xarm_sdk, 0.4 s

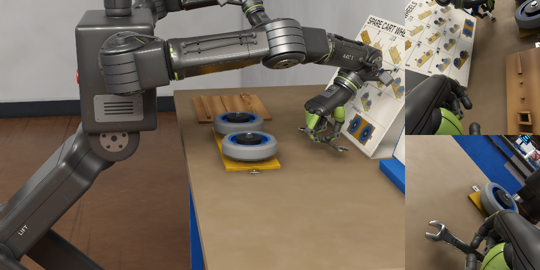R 481 -111 14, -10 -3 -99, -92 -37 10, 2, tips 17 34 106, 18 57 108, 7 45 65, -10 43 57, -22 41 52. L 425 370 119, -1 -1 -100, -50 86 0, 11, tips 17 -28 106, 17 -66 108, 6 -44 74, -9 -40 66, -21 -39 59. Base. Camera 83 -1531 508, 8 95 -31, 100 -9 -2
right.set_servo_cartesian([481.1, -111.4, 13.9, 174.2, 0.4, -68.2])
right.set_gripper_position(19)
right.move_thumb(17.5, 33.9, 106.2)
right.move_index(18.5, 57.3, 108.4)
right.move_middle(6.7, 44.8, 64.5)
right.move_ring(-10.0, 42.7, 57.1)
right.move_little(-21.9, 41.1, 51.9)
left.set_servo_cartesian([425.3, 369.8, 119.4, -179.8, -0.6, -149.7])
left.set_gripper_position(102)
left.move_thumb(17.4, -28.4, 106.2)
left.move_index(17.4, -66.0, 107.6)
left.move_middle(5.9, -43.8, 74.0)
left.move_ring(-9.5, -39.8, 65.6)
left.move_little(-21.0, -39.4, 59.3)
base.move(0.0, 0.0, 0.0)

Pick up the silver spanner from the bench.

right.set_servo_cartesian([481.4, -111.3, 68.6, 174.3, 0.3, -68.2])
right.set_gripper_position(0)
right.move_thumb(17.5, 36.6, 104.6)
right.move_index(19.1, 53.3, 105.7)
right.move_middle(6.7, 44.8, 64.4)
right.move_ring(-10.1, 42.9, 57.0)
right.move_little(-21.1, 40.3, 52.7)
left.set_servo_cartesian([425.1, 369.8, 119.4, -179.8, -0.7, -149.7])
left.set_gripper_position(103)
left.move_thumb(17.9, -28.0, 106.6)
left.move_index(17.3, -65.8, 107.4)
left.move_middle(5.8, -43.1, 73.6)
left.move_ring(-9.5, -39.9, 65.0)
left.move_little(-21.7, -39.5, 58.7)
base.move(-0.1, 0.0, 0.0)
